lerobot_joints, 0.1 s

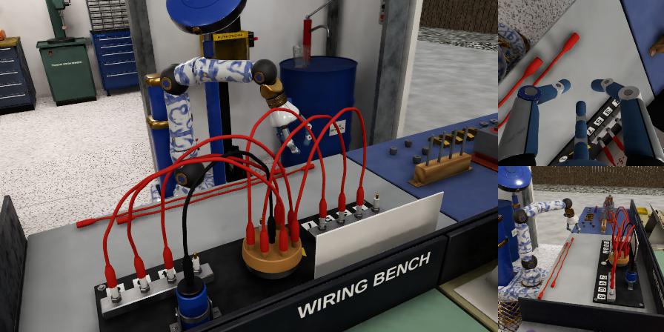R joints -38 -8 0 97 11 71 18, 345 282 121, 17 36 -92, 92 27 28, 37, tips 0 -27 146, 23 13 147, -23 13 146. Torso joints 267. Base. Camera 1258 -283 592, -82 36 -45, 42 91 -4
{"j1.pos": -38.1, "j2.pos": -8.5, "j3.pos": 0.4, "j4.pos": 96.8, "j5.pos": 10.5, "j6.pos": 70.7, "j7.pos": 18.1, "grip.pos": 26, "thumb_x.pos": 0.0, "thumb_y.pos": -27.0, "thumb_z.pos": 146.4, "index_x.pos": 22.8, "index_y.pos": 13.5, "index_z.pos": 146.6, "middle_x.pos": -23.0, "middle_y.pos": 13.3, "middle_z.pos": 146.4, "t1.pos": 267.3, "forward.pos": 0.0, "left.pos": 0.0, "turn_left.pos": 0.0}

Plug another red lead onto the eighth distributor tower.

{"j1.pos": -38.1, "j2.pos": -10.0, "j3.pos": 0.5, "j4.pos": 101.3, "j5.pos": 17.0, "j6.pos": 68.2, "j7.pos": 23.2, "grip.pos": 26, "thumb_x.pos": 0.0, "thumb_y.pos": -27.3, "thumb_z.pos": 145.6, "index_x.pos": 23.1, "index_y.pos": 13.6, "index_z.pos": 146.7, "middle_x.pos": -22.9, "middle_y.pos": 13.2, "middle_z.pos": 146.1, "t1.pos": 267.3, "forward.pos": 0.0, "left.pos": 0.0, "turn_left.pos": 0.0}
